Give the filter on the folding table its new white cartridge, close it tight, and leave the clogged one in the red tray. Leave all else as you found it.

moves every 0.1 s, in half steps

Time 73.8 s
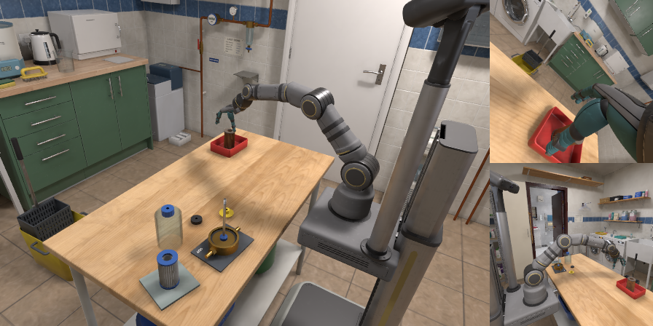C531 R484645572495600506419492558081t513490603i518588605m503590605e563587498

R483484374499480497500
R483486374499482497500
R483488374496482498500
R483490374496480498500
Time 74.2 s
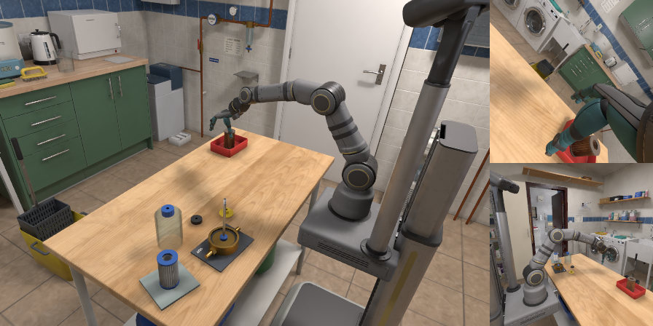C531 R480642546495600505412493547081t513490603i518588605m503590605e568579488

R483492374497480496500
R483492374499480497500
R481492373499480497500
R481492373498480499500
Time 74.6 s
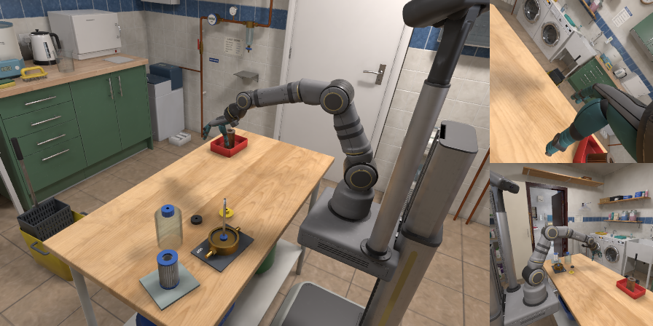C531 R477640523496600504407495535081t513490603i518588605m503590605e573575480

R481494373498480499500
R481496373498480499500
R483498374499480497500
R483498374499480497500
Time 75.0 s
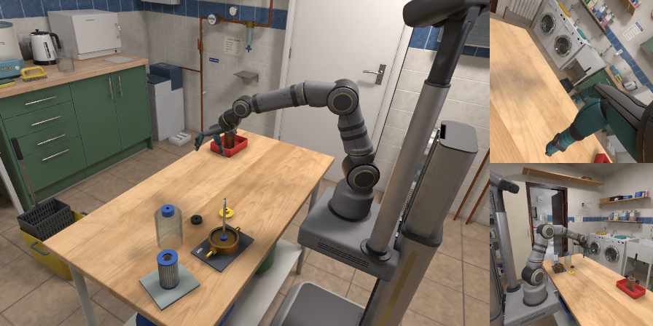C531 R474640502496600503403495525081t513490603i518588605m503590605e575574475

R483498374499480497500
R483498374498480499500
R483500374498480499500e490504466
R483500374498480499500
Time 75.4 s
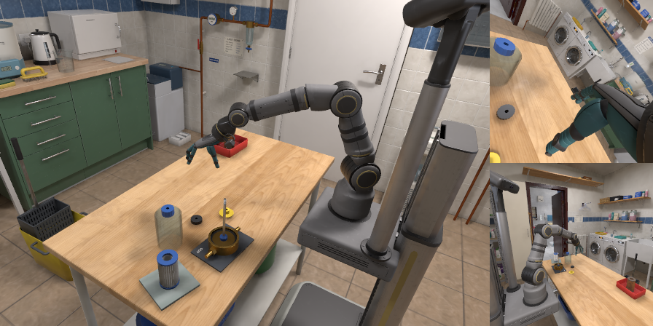C531 R471640476497600502401496511081t513490603i518588605m503590605e574574470

R481500373498480499500
R480502375500482500500
R482504376500482500500
R483504374499480497500
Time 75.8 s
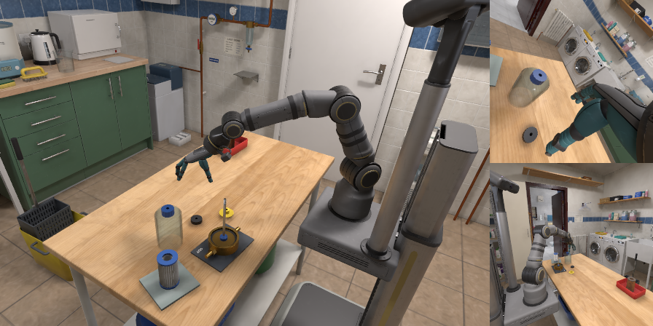C531 R467640453497600502400497500081t513490603i518588605m503590605e571576463

R483504374499480497500
R483506374498480499500
R482508376498480499500
R482510376498480499500
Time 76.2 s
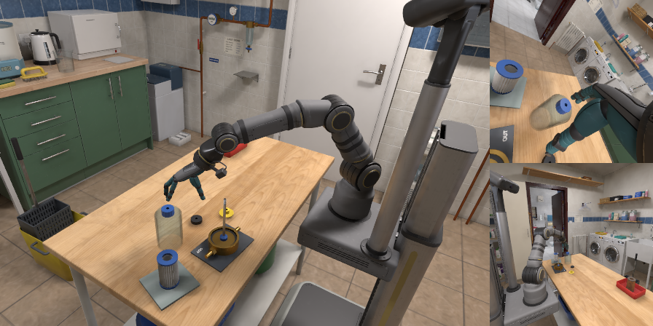C531 R464641430499600501401499487081t513490603i518588605m503590605e564581457

R482514376498480499500
R483518379498480499500
R484522386498480499500
R487526398498480499500
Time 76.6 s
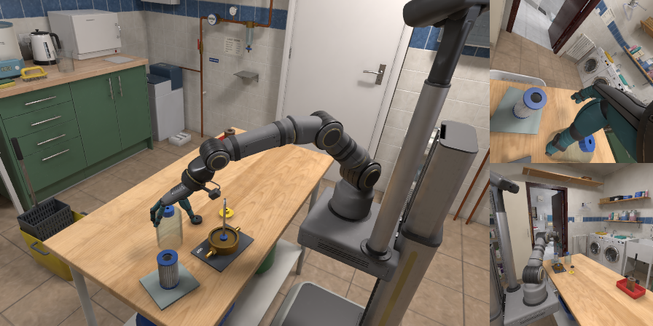C531 R460644407500600501403500475081t513490603i518588605m503590605e557591448

R490532420497482501500
R493534441497482501500
R494532466497484501500
R495524482500488500500
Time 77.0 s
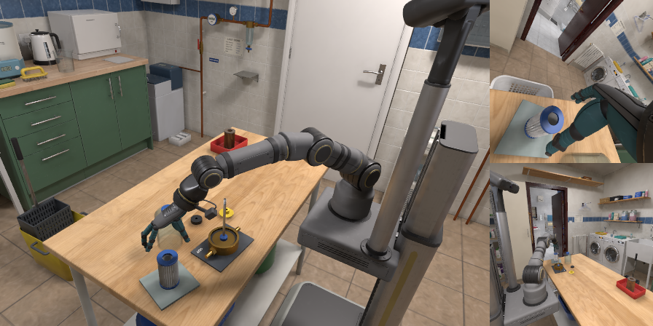C531 R459650395500600500406500465081t513490603i518588605m503590605e551601444

R498514495500492500500
hold
hold
hold
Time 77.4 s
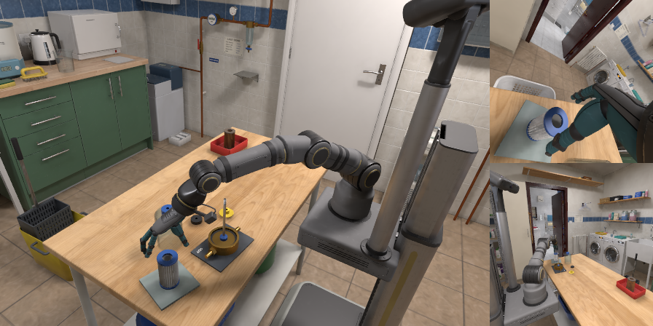C531 R459653394500600500408500460081t513490603i518588605m503590605e551602444

R501516503t500506501i500497501m500497500
R501534503t500512501i500491501m500491500
R500548504t500515501i500488501m500488500
R500544504t500512500m500488500
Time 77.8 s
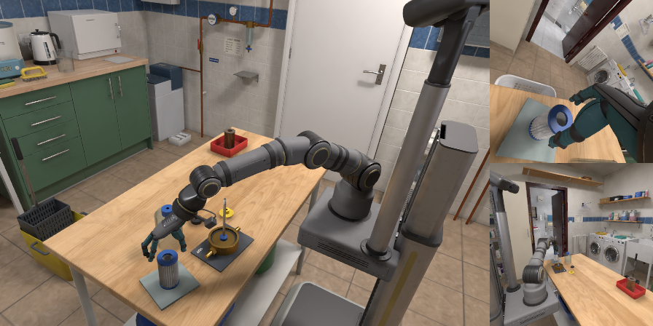C531 R459657394500600500408500461067t513501605i518579607m503582605e550603444

R501532503t500511500i500496498m500488500
R499516502t500505500i500495499m500488500
R501506503t500506500i500492499m500495500
Rt500501500i500496500m500498500
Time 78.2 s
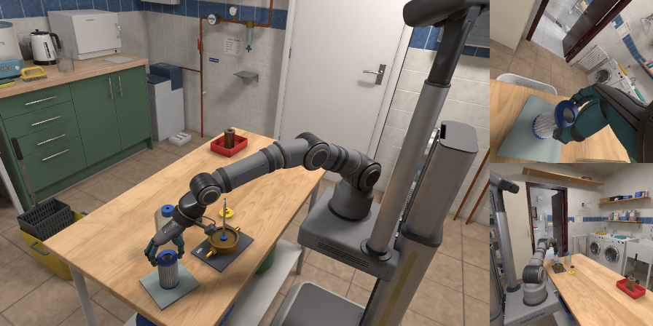C531 R458662394500600500408500461049t513508605i518571606m503570605e550604444

R501500503t500499500i500500499m500501500
R500498500t500506500i500498500m500497500
R500488500500502500500t500512499i500493500m500495499
R502474501500504500500t501518498i500489500m500493499
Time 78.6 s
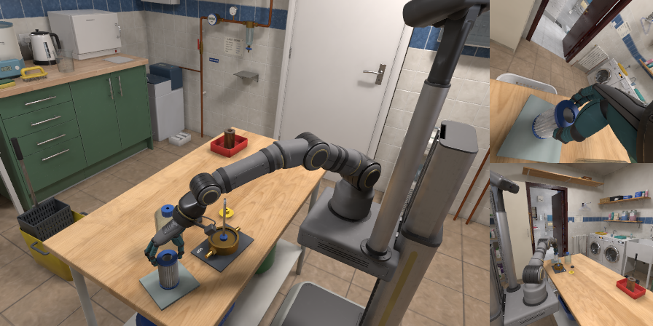C531 R458662394500600500408500461048t513509605i518570605m503570605e550604444

R503456504
R504442506500504500500i499489499m501492499
R508424511500504500500t501517498
R514410518500506500500
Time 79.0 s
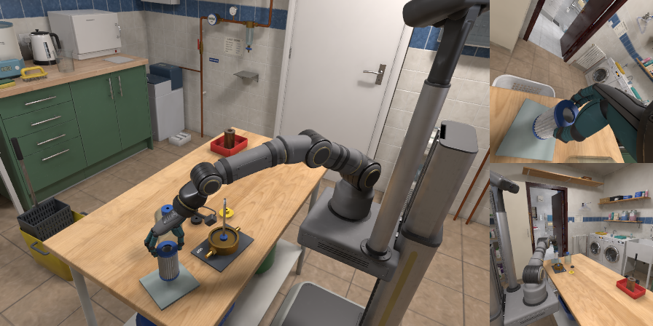C531 R459652394500600500407500463046t513510605i518569606m503569605e551601444

R525398527
R535392539500504500500
R548394552500504500500
R557398563500506500500
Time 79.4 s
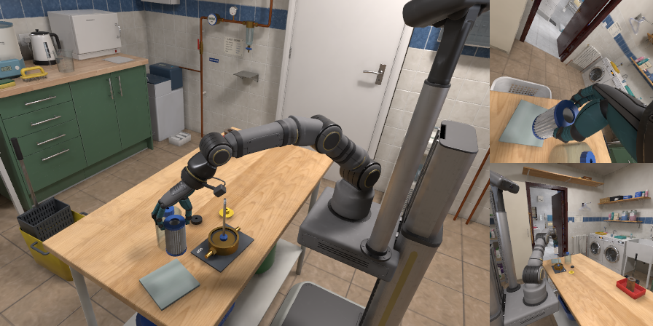C531 R465634400500600500406500466046t513510605i518569605m503568605e558590448

R564408570
R568416577500504500500
R574428582501504498500
R576438583501506498500
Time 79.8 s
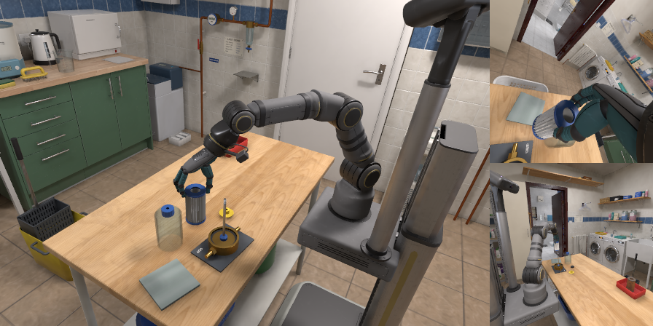C531 R477618413499600500405499469046t513510605i518569605m503568605e572576457

R571452578
R566466571501504498500
R555482562501504498500
R543494549501506498500
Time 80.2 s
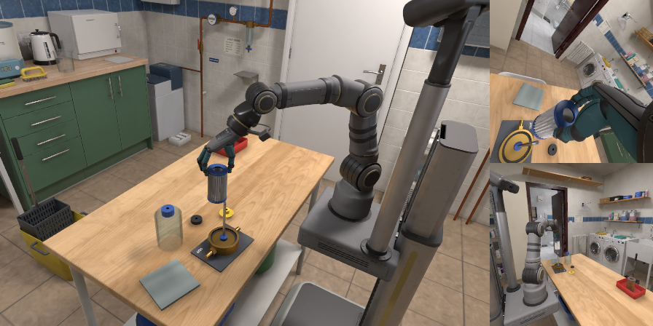C531 R489612426499600500404499471046t513510605i518569605m503568605e586570465

R528504534
R515508520
R506508510
R502506505
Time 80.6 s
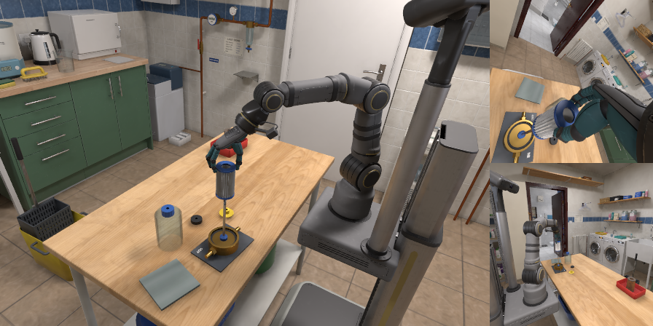C531 R493613430500600500404500473046t513510605i518569605m503568605e591569468

hold
hold
hold
R499506502498502499500
R498514504496502500500
